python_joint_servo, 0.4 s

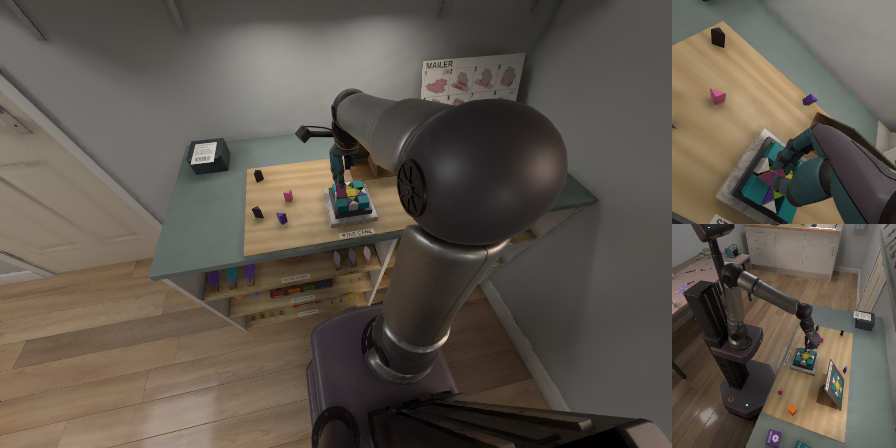R joints -17 9 -16 102 1 50 0, 487 29 947, -31 -2 -95, 95 0 -31, 4, tips 15 36 124, 23 54 125, 7 56 126, -10 43 56, -22 42 51. Torso joints 542. Base. Head -12 54. Camera 13 139 1418, 57 -12 -81, -20 -98 0
arm.servo_j([-0.301, 0.163, -0.285, 1.773, 0.023, 0.881, 0.008])
arm.gripper.move(0.004)
arm.move_thumb(0.015, 0.036, 0.124)
arm.move_index(0.023, 0.054, 0.125)
arm.move_middle(0.007, 0.056, 0.126)
arm.move_ring(-0.010, 0.043, 0.056)
arm.move_little(-0.022, 0.042, 0.051)
torso.move(0.542)
base.move(0.000, 0.000, 0.000)
head.move(-0.204, 0.949)

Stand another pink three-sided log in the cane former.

arm.servo_j([-0.313, 0.115, -0.285, 1.860, -0.002, 0.751, 0.028])
arm.gripper.move(0.000)
arm.move_thumb(0.016, 0.046, 0.121)
arm.move_index(0.022, 0.050, 0.124)
arm.move_middle(0.006, 0.049, 0.122)
arm.move_little(-0.021, 0.041, 0.051)
